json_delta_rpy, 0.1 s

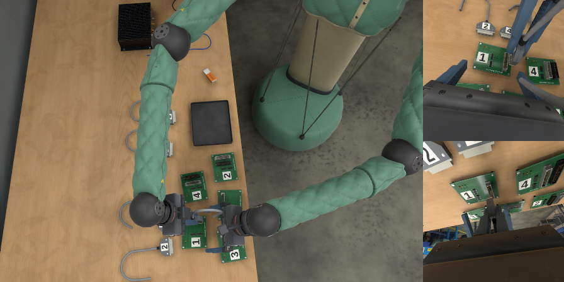R 977 -119 78, -26 43 -86, -85 -52 0, 12. L 979 -61 46, 37 -60 -71, -85 -52 0, 110. Camera 1081 10 1099, -32 -18 -93, -48 88 -1

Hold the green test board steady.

{"right": {"position": {"x": 0.2, "y": -0.1, "z": -1.0}, "grip": 0.00}, "left": {"position": {"x": 0.0, "y": 0.6, "z": 0.2}}}
